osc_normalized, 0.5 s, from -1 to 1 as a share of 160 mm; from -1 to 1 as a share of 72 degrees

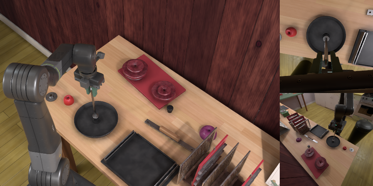R 422 96 221, 0 0 -100, 14 -99 0, 19. Base. Camera -244 -587 1420, 51 34 -79, 56 -83 0

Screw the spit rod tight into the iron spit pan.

[-0.001, 0.001, 0.004, 0.000, 0.001, -0.124, 1.00, 0.000, 0.000, 0.000]
